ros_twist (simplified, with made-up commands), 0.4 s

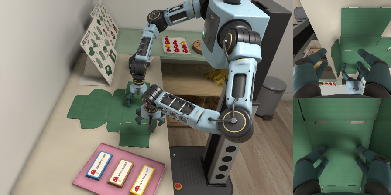R 404 -29 776, 0 0 -100, -100 3 0, 73, tips 19 -44 131, 19 45 131, -19 45 131, -19 -45 131. L 348 178 849, -1 -43 -90, 100 -3 0, 73, tips 19 45 131, 19 -45 131, -19 -46 132, -19 45 131. Base. Camera 403 960 1558, -3 -80 -60, -100 1 5

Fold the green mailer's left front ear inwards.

right_twist: {linear: {x: 0.000, y: 0.000, z: 0.000}, angular: {x: 0.00, y: 0.00, z: 0.00}}
right_gripper: {position: 0.075}
right_thumb: {thumb_x: 0.000, thumb_y: -0.004, thumb_z: -0.002}
right_index: {index_x: 0.000, index_y: 0.000, index_z: 0.000}
right_middle: {middle_x: 0.000, middle_y: -0.003, middle_z: 0.002}
right_ring: {ring_x: 0.000, ring_y: -0.002, ring_z: 0.002}
left_twist: {linear: {x: 0.056, y: -0.004, z: -0.128}, angular: {x: 0.00, y: 0.00, z: 0.00}}
left_gripper: {position: 0.073}
left_thumb: {thumb_x: 0.000, thumb_y: 0.000, thumb_z: 0.000}
left_index: {index_x: 0.000, index_y: 0.000, index_z: 0.000}
left_middle: {middle_x: 0.000, middle_y: 0.000, middle_z: 0.000}
left_ring: {ring_x: 0.000, ring_y: 0.000, ring_z: 0.000}
cmd_vel: {linear: {x: 0.000, y: 0.000}, angular: {z: 0.000}}
